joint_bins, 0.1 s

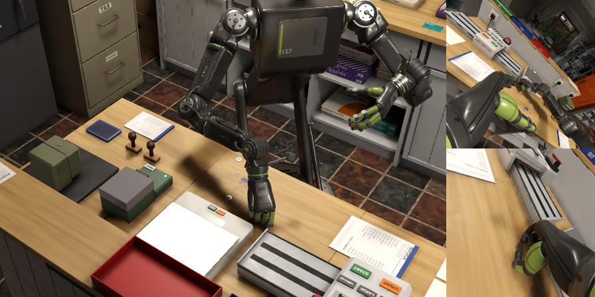R joints 45 33 -46 84 31 -67 35, 603 -217 -4, 0 0 -100, 100 1 0, 10, tips 18 28 107, 18 64 108, 6 44 67, -10 40 59, -21 40 54. L joints 39 32 -16 114 -97 71 -111, 456 56 283, -26 -92 -28, -96 21 21, 96, tips 15 12 123, 21 -106 124, 4 -106 125, -13 -107 122, -28 -104 102. Torso joints 385. Camera 1791 -547 1327, -75 13 -65, 16 99 0

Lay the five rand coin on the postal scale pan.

128 129 128 130 129 126 128 0 128 128 128 128 128 128 128 128 128 128 128 128 128 128 128 128 128 128 128 128 128 128 255 128 128 128 128 128 128 128 128 128 128 128 128 128 128 128 128
